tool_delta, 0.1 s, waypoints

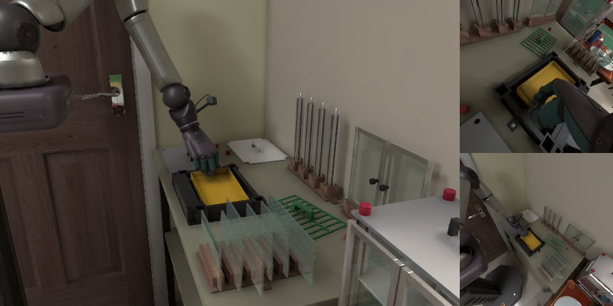R -66 461 1078, 3 97 26, 60 19 -78, 1, tips 19 38 123, 21 57 123, 6 51 119, -10 40 66, -22 39 59. Base. Camera 506, 0 35 94, 100 1 0

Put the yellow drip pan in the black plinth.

R499502509500500500500t500500500i500500500m500500500r500500500l500500500 B501500500
